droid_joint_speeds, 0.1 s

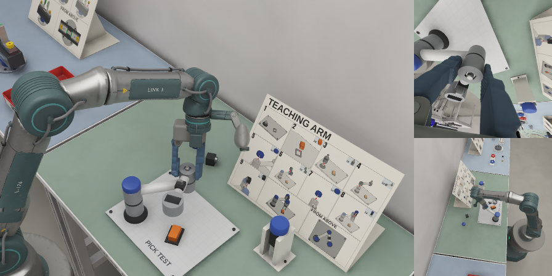R joints 13 23 87 -15 82 127, 519 -176 150, -25 -21 -94, 69 -72 -3, 42. Torso joints 17. Base. Camera -37 -832 1134, 48 53 -70, 74 -67 0

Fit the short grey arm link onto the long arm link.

[0.01, -0.01, 0.09, 0.00, -0.07, 0.01, 0.64, 0.000, 0.000, 0.000, 0.00]
